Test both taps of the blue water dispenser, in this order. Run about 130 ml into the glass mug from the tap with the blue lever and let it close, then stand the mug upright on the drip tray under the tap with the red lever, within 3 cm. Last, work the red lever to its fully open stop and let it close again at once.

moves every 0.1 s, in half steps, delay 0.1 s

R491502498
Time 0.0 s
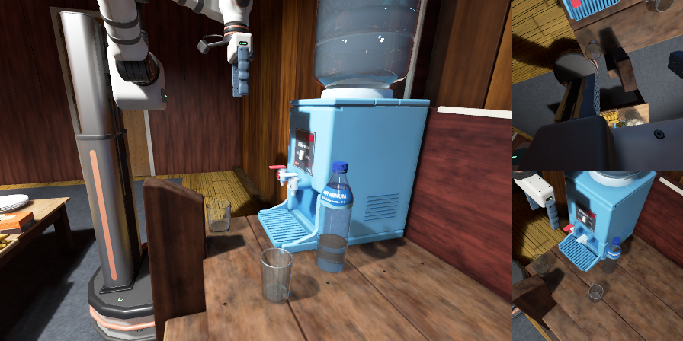C515 R488496413501600500522500402096e420432395

R491502496
R496502491500502498500
R504502483499504494500
R511504471498508490500
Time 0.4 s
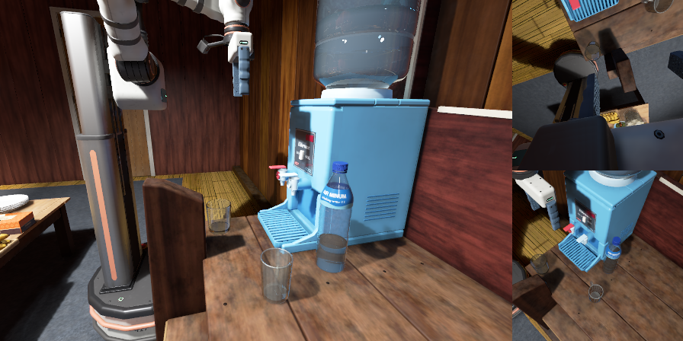C515 R489496411502600500520499402096e420432395

R519506458497512488500
R527508448496516484500
R529510442495520481500
R531514433495526479500
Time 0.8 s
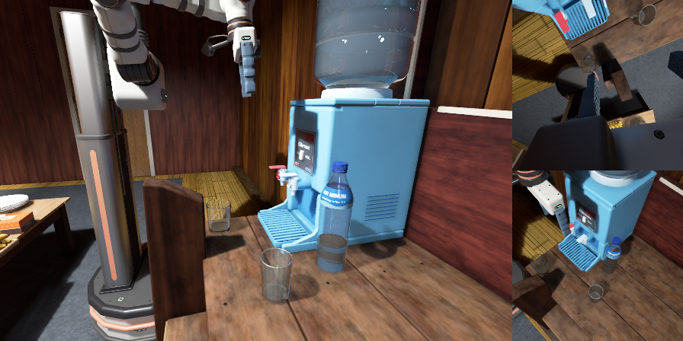C515 R496497402512599497510496401096e420441389

R533520424495530479500
R533528422495536479500
R527538422495542479500
R521546425495546479500e517592494
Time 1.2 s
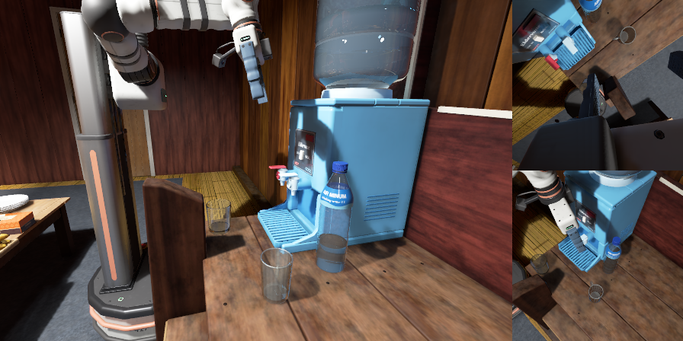C515 R506501386525596489484493401096e422459383

R516558430495548481500e517584502
R508566440496550482500e514582509
R500572455496552482500e517588519
R495574470496552484500e519602528
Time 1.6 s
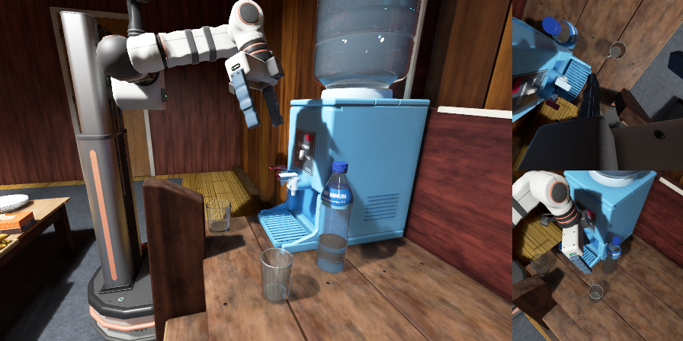C515 R513516370532591475444497417096e427483384

R492574483497548488500
R489574498498544490500
R489570515497542495500
R489560523497538497500
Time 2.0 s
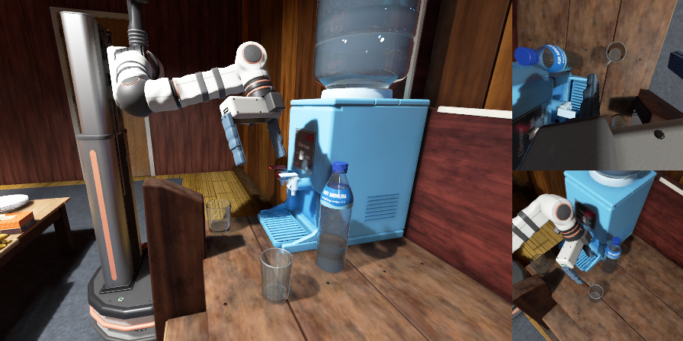C515 R513532369527589463419500441096e431504393

R491552531497532497500
R491542531498526499500
R491532531498520499500
R492524527498516499500
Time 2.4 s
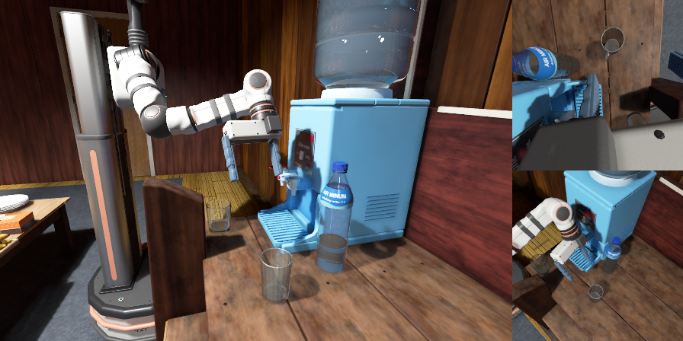C515 R513542376519588457409500459096e436515406

R492516518498512499500
R492508510498506500500
hold
R496500501
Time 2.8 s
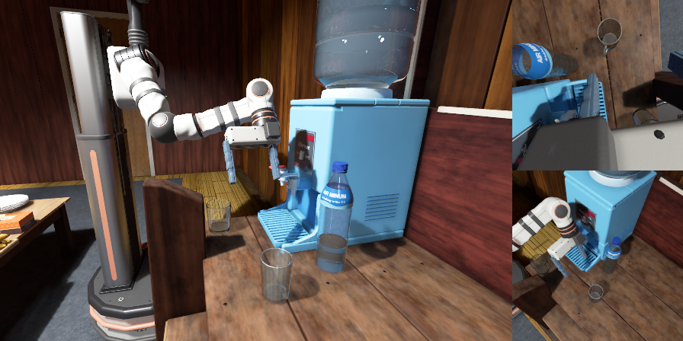C515 R512544379517587454406500465096e437518410

hold
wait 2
R494500499
R494504499
R494516501e511516514
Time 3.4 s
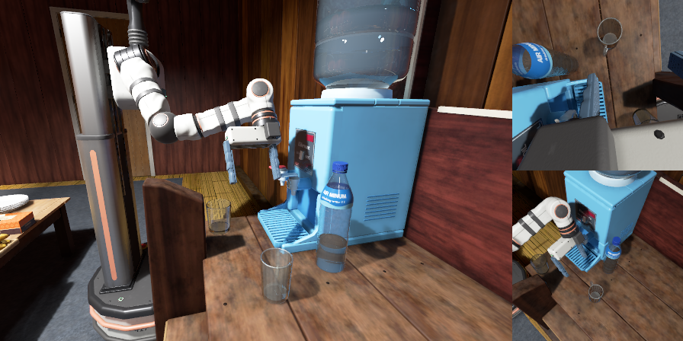C515 R512544379517587455407500465096e437518410

R494530501e513532513
R496542499e513542513
R496550499e512544516
R494548501e510544516
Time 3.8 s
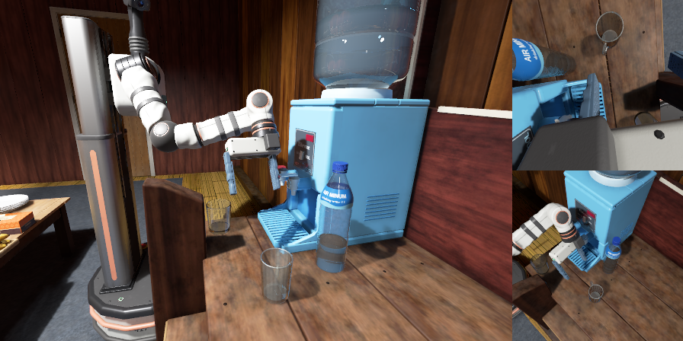C515 R512553379517588455407500465096e437526410

R494540501e511542514
R496538499e513540513
R496538499e513540513
R496542501e511542514
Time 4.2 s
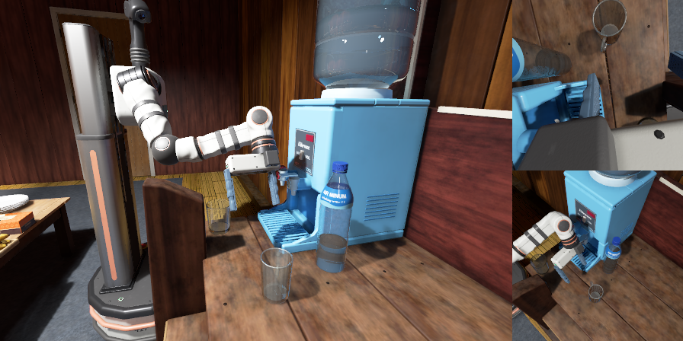C515 R512563379517588455406500465096e437535410

R496540501e511540514
R494530499e513536511
R494516499e514526509
R496504501
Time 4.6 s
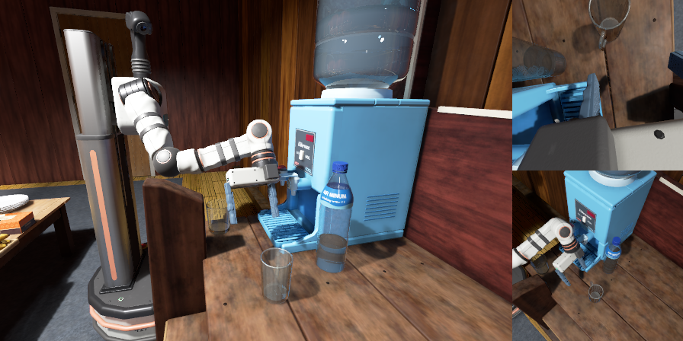C515 R512570379517587455406500465096e437543410

hold
hold
R494502499
R494502499500500500488
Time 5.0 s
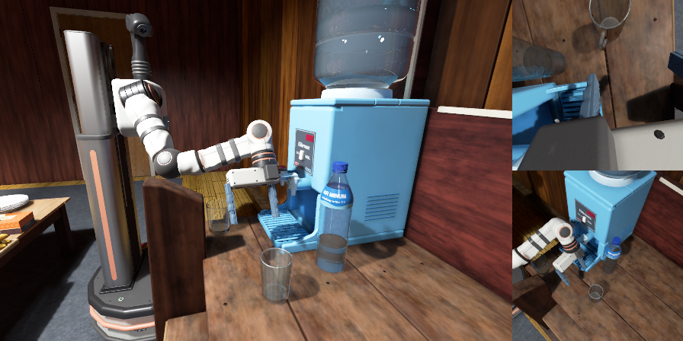C515 R512569379517588455407500465096e438543410

R497504495498500499500
R502512483495502497500
R507522468493502496500
R513532452486502495500
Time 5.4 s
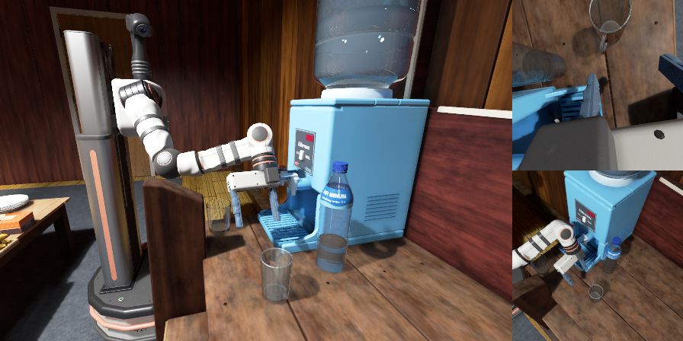C515 R513571376518586452406500465084e438543410

R517538442484502494500
R519540440484502494500
R517538442484502494500
R516536445484502494500
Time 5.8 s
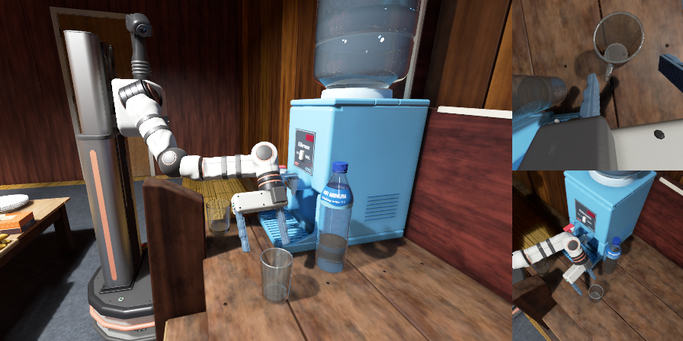C515 R519581361520579442406500467084e442542413

R513532450488502495500
R507526459493500498490
R497520470496500499500
R485510481498500499460
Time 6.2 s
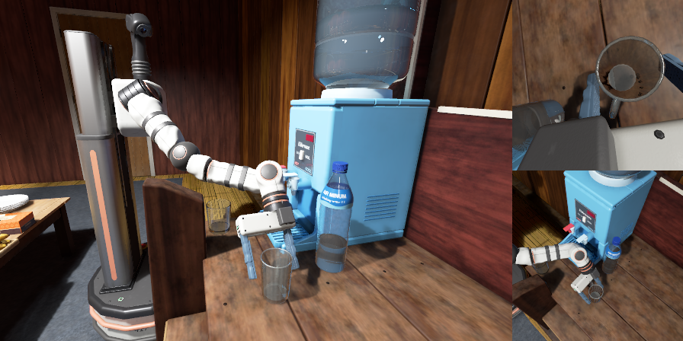C515 R521587352521575438406499467084e448538416

R485500489493502496460
R490496494484502494460
R494496499484502494490
R494500501493502496490
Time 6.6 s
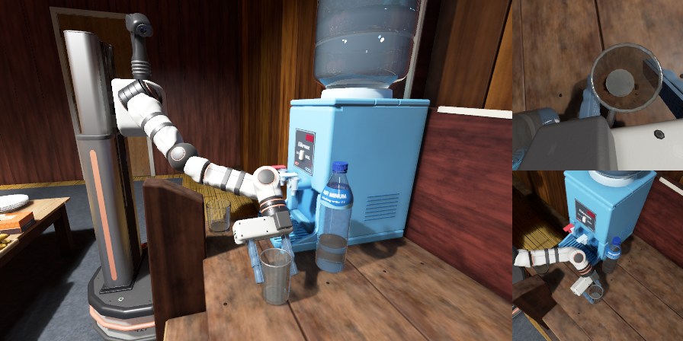C515 R520587350523569431405500468063e446540416

R494500501500500498490
hold
hold
hold
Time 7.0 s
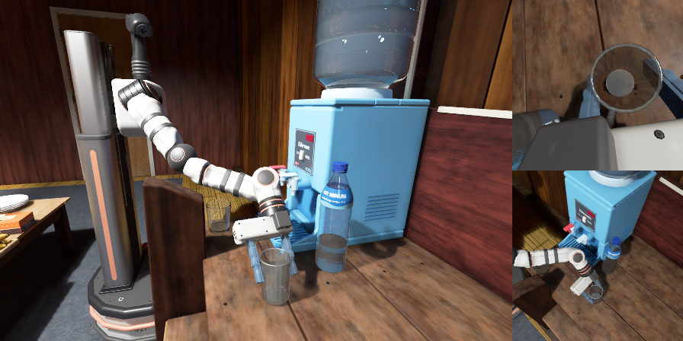C515 R520587350523569431405500468063e445540416

hold
R494492501e513484509
R494478501e513470509
R493460504e512458507
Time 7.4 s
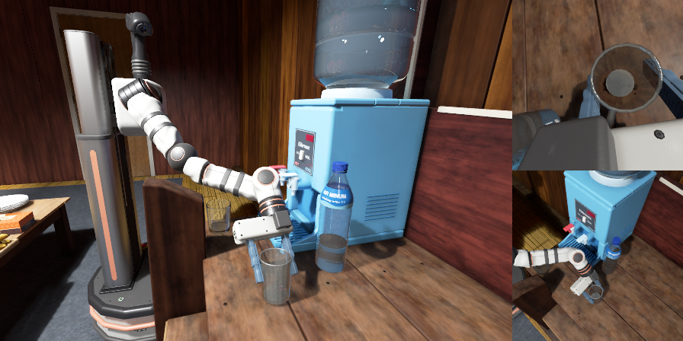C515 R520585349523569431405501468063e445538416

R493446504e510452506
R493442504e509452504
R492446502e510454506
R492454502e512454507
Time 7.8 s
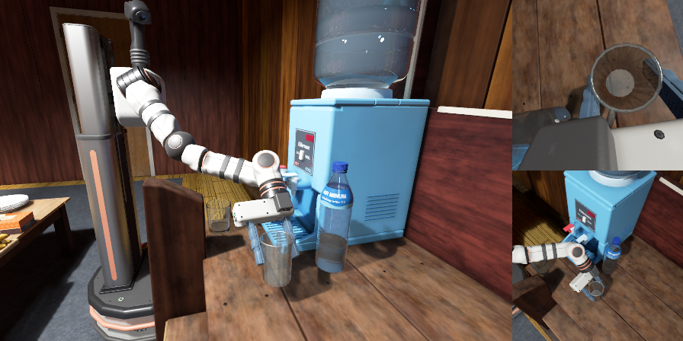C515 R520574350524569431405501468063e444529415

R492460502e515452511
R493458504e515452511
R493454504e514452509
R492456502e515452511
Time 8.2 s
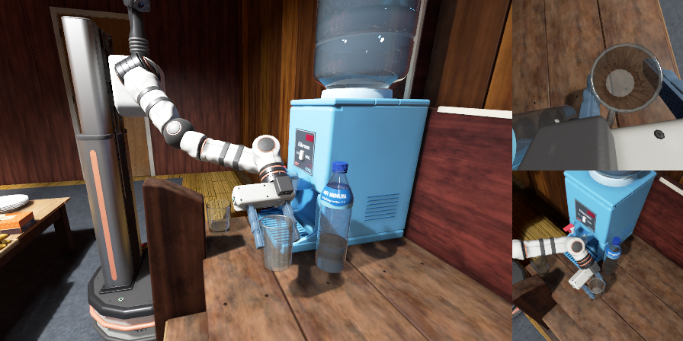C515 R520565350523569431405501468063e444520415

R492460502e517450512
R495472503e520454516
R493486504498500500500
hold
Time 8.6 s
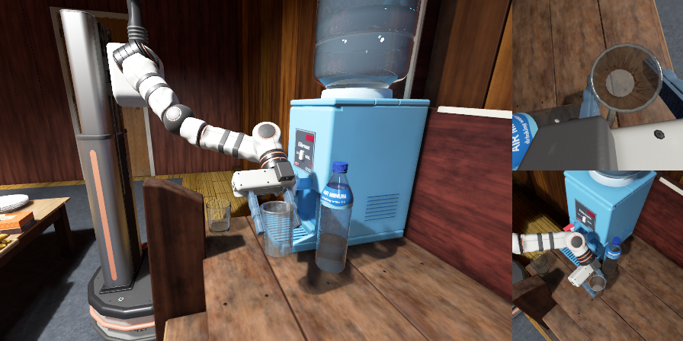C515 R520559350523569431405500468063e445512416

hold
hold
hold
R496496509500496500500
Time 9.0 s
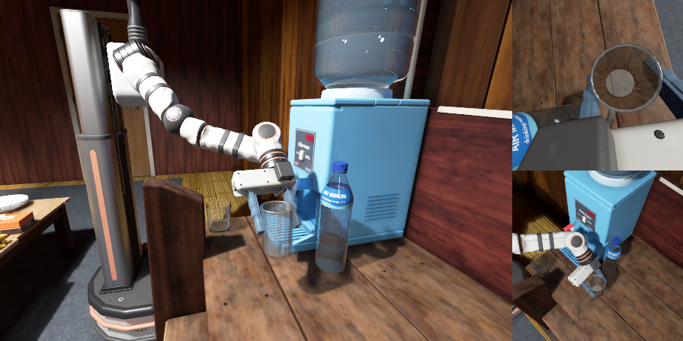C515 R520559350523568431405500468063e445513416

R498494517500490500500
R501494529500482500500
R505492538500472500500
R507490546500466500500
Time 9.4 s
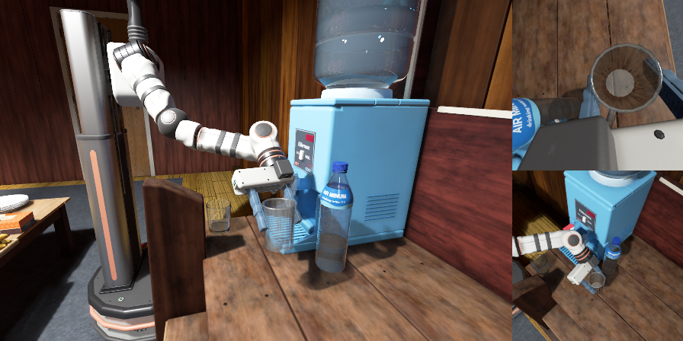C515 R522559355532569435411500455063e439516413

R506490552500464500500
R507494554500464500500
R506496552500464498500
R502498551500464498500
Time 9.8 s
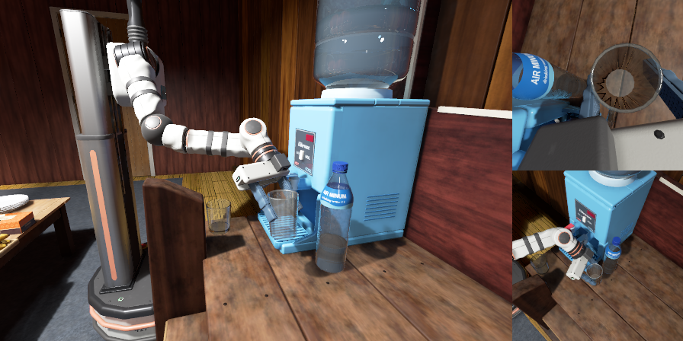C515 R524557367549569446426500433063e429520410

R499500549500462500500
R499502549500462500500
R497504548500464500500
R493508547500464500500
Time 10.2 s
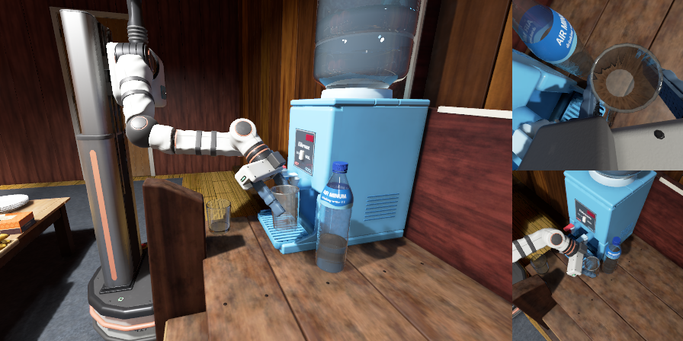C515 R525558378562569462448500415063e422520405

R491510547500464500500
R486514546500462500500
R484518545500462500500
R482520543500464498500
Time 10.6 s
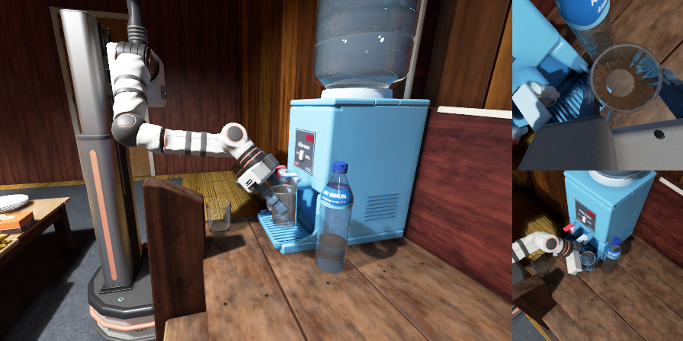C515 R523562388570569482475500403063e415518401

R479522542500464500500
R475524541500464500500
R472528539500464500500
R470532540500464500500
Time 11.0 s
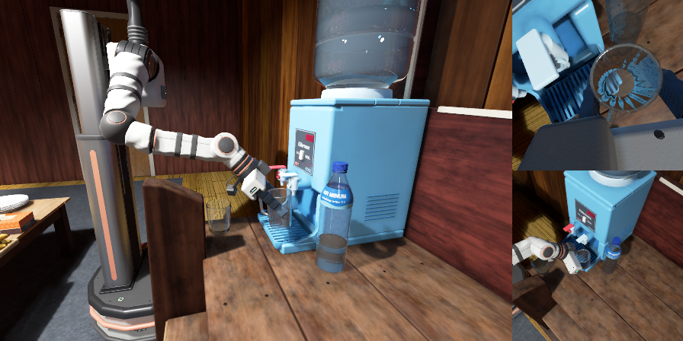C515 R519567396573569499499500400063e411517399

R470532540500464500500
R471530536500466500500
R473526531500470500500
R479518524500478500500
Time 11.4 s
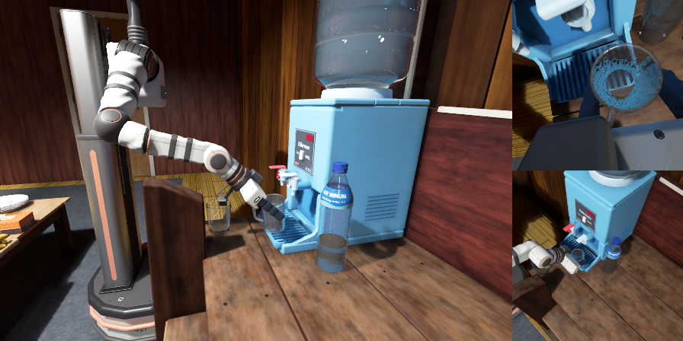C515 R513575406570569521528501404063e408516398

R487510513500486500500
R491504506
hold
hold
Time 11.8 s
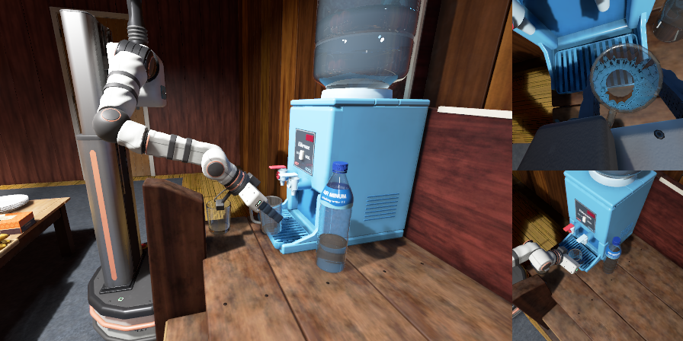C515 R512577408568569525534501406063e408515397

hold
R498498500498500499500
hold
R507498502
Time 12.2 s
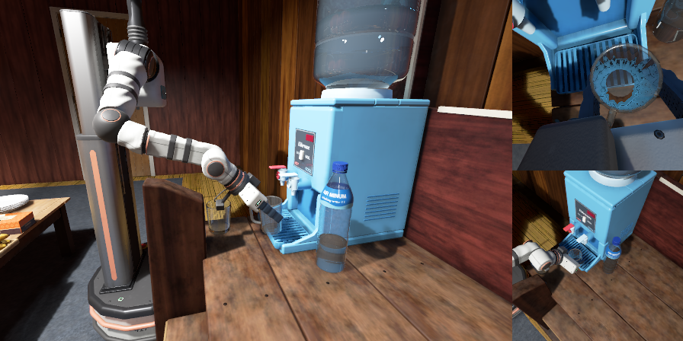C515 R512577408568569525534500406063e408516398

R518500506
R533500511
R546500514
R551502515
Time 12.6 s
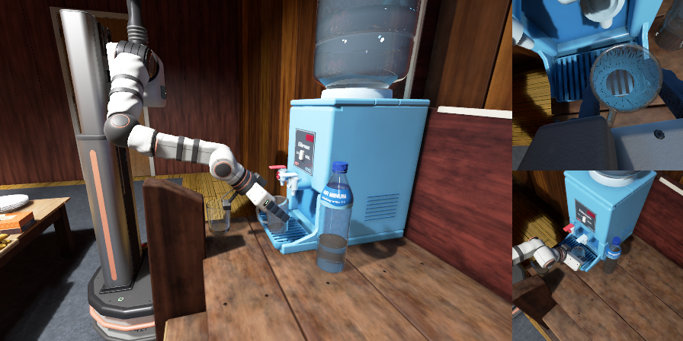C515 R520577409568569525534500406063e415520404

R546504514
R527508510
R510510506
R499506502
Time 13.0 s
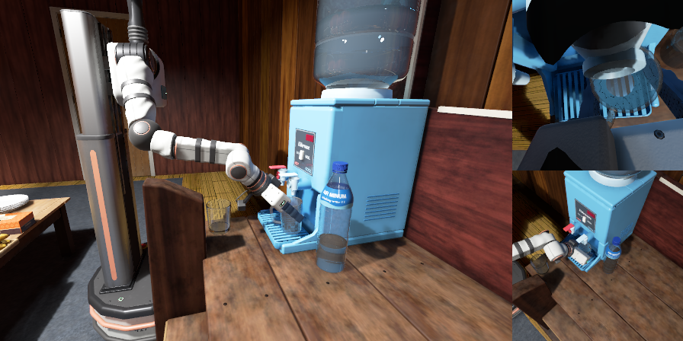C515 R527579412568569525534500406063e423523411

hold
hold
hold
hold
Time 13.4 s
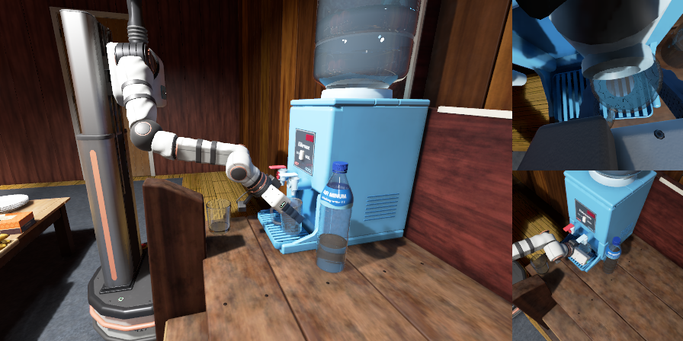C515 R527579412568569525534500406063e423523411

hold
R494498501
hold
hold
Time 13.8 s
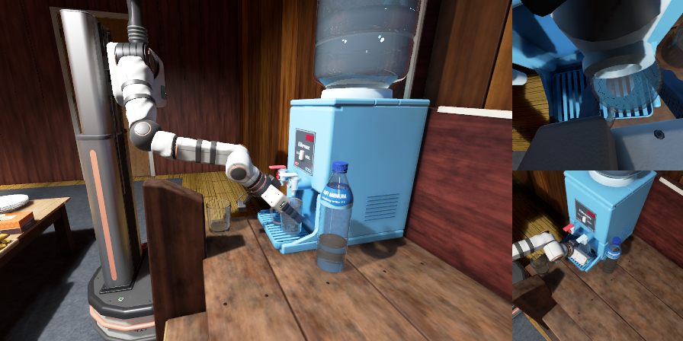C515 R527579412568569525534500406063e423523411

hold
R496498501500500500532
hold
hold
